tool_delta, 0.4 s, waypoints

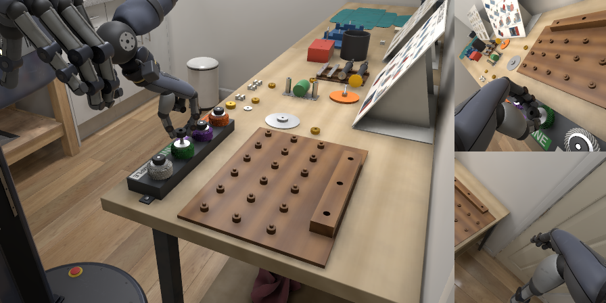R -170 140 369, 0 100 0, 96 0 -27, 96, tips 15 -12 123, 21 106 124, 4 106 125, -13 107 122, -28 104 102. L -98 380 725, 0 100 0, -85 0 -53, 18, tips 15 -28 124, 25 -60 126, 6 -62 125, -10 -43 56, -22 -42 51. Base. Camera 472, 0 51 86, 100 1 0

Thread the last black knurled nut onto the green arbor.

R500500500 L501500510500500500485t502486496i498509497m500506498r500500500l501501500 B500500500
